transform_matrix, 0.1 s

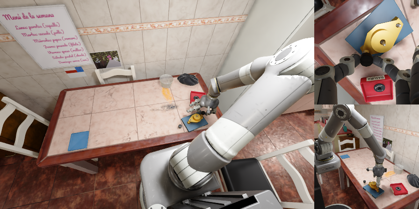R 390 -317 120, -1 0 -100, 62 79 -1, 22, tips 0 -24 175, 30 104 173, 0 21 178, -30 99 175. Base. Camera 10 137 902, 56 -15 -82, -27 -96 0
matrix: -0.786 0.619 -0.006 0.390 0.619 0.786 -0.002 -0.317 0.004 -0.006 -1.000 0.120; gripper: 0.022; thumb: 0.000 -0.024 0.175; index: 0.030 0.104 0.173; middle: 0.000 0.021 0.178; ring: -0.030 0.099 0.175
base: 0.000 0.000 0.000

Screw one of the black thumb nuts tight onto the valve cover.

matrix: -0.786 0.618 0.002 0.390 0.618 0.786 -0.004 -0.317 -0.004 -0.002 -1.000 0.114; gripper: 0.007; thumb: 0.000 -0.012 0.171; index: 0.030 0.108 0.170; middle: 0.000 0.001 0.170; ring: -0.030 0.100 0.175
